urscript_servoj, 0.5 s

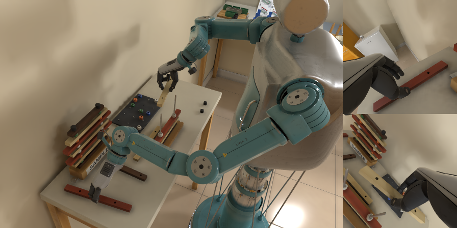R joints 76 34 -79 126 42 -102 91, 429 -108 221, 0 0 -100, 99 -14 0, 9, tips 15 29 124, 15 61 126, 6 45 63. L joints 52 20 -51 61 7 -87 113, 606 298 52, 23 -4 -97, -20 -98 0, 34, tips 15 -23 124, 21 -71 126, 4 -71 125. Torso joints 418. Camera 353 841 892, 4 -76 -65, -99 -10 6
servoj([1.3258, 0.5887, -1.3737, 2.2000, 0.7296, -1.7850, 1.5820]) # right
rq_move(231) # right
set_thumb([0.015, 0.029, 0.124]) # right
set_index([0.015, 0.061, 0.126]) # right
set_middle([0.006, 0.045, 0.063]) # right
servoj([0.9041, 0.3417, -0.8897, 1.0583, 0.1208, -1.5271, 1.9722]) # left
rq_move(166) # left
set_thumb([0.015, -0.023, 0.124]) # left
set_index([0.021, -0.071, 0.126]) # left
set_middle([0.004, -0.071, 0.125]) # left
set_torso([0.418])

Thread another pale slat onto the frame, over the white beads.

servoj([1.4877, 0.2868, -1.5601, 2.0625, 0.8553, -1.9113, 1.9777]) # right
rq_move(255) # right
set_thumb([0.016, 0.040, 0.121]) # right
set_index([0.017, 0.050, 0.122]) # right
servoj([0.9030, 0.3410, -0.8902, 1.0573, 0.1203, -1.5258, 1.9732]) # left
set_thumb([0.016, -0.023, 0.124]) # left
